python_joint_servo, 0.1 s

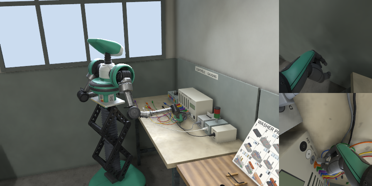R joints -9 26 24 93 67 -60 131, 477 -426 52, 93 36 -6, -9 6 -99, 4, tips 15 33 124, 15 60 125, 7 45 63, -10 43 55, -22 42 51. L joints -36 13 0 144 -37 -91 122, 282 364 100, 57 15 -81, 27 -96 2, 13, tips 15 -27 125, 15 -66 125, 6 -43 74, -10 -40 66, -22 -39 60. Torso joints 362. Base. Camera -903 -1725 850, 55 78 -30, 81 -59 -5
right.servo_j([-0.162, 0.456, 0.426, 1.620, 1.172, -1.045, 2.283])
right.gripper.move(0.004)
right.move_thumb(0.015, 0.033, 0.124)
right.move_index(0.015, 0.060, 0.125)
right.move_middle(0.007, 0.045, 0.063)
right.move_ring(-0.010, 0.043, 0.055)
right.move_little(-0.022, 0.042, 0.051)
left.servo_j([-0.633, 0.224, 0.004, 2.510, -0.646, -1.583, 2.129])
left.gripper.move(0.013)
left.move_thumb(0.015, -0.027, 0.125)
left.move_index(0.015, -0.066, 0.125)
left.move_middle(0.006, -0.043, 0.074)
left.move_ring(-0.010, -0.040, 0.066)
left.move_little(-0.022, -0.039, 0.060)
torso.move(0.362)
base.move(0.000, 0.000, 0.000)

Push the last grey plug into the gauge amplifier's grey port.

right.servo_j([-0.155, 0.458, 0.422, 1.610, 1.168, -1.042, 2.282])
right.gripper.move(0.000)
right.move_thumb(0.017, 0.054, 0.117)
right.move_index(0.019, 0.041, 0.118)
right.move_ring(-0.010, 0.044, 0.055)
right.move_little(-0.021, 0.042, 0.051)
left.move_thumb(0.015, -0.027, 0.124)
left.move_ring(-0.010, -0.040, 0.065)
left.move_little(-0.021, -0.039, 0.059)
